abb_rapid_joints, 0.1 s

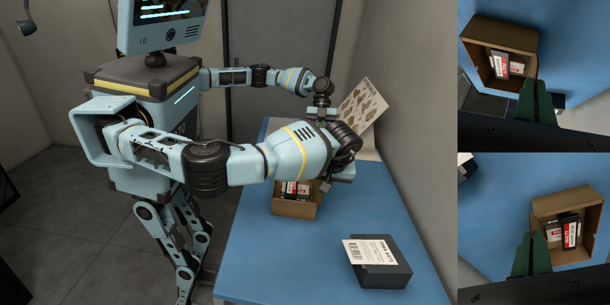R joints 102 28 -93 65 110 -80 -55, 576 -157 180, -2 32 -95, -100 -1 2, 2. L joints 94 35 -85 66 117 -74 -63, 573 164 169, -1 -58 -81, 100 0 -1, 3. Torso joints 514. Base. Camera 472 -775 672, -23 81 -53, 97 25 -4
T_ROB_R: MoveAbsJ [102.1,28.1,-93.2,64.5,109.6,-79.9,-55.3], vmax, fine, tool0;
T_ROB_R: g_MoveTo 2.1;
T_ROB_L: MoveAbsJ [93.9,34.9,-84.9,66.2,117.2,-73.8,-63.3], vmax, fine, tool0;
T_ROB_L: g_MoveTo 2.6;
Set_torso [514.0];
Set_base [0.0,0.0,0.0];

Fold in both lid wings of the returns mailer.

T_ROB_R: MoveAbsJ [102.1,28.2,-93.2,64.6,109.6,-79.8,-55.0], vmax, fine, tool0;
T_ROB_R: g_MoveTo 0.0;
T_ROB_L: MoveAbsJ [93.9,35.1,-84.9,66.5,117.1,-73.5,-63.0], vmax, fine, tool0;
T_ROB_L: g_MoveTo 0.0;
Set_base [0.0,0.1,0.0];
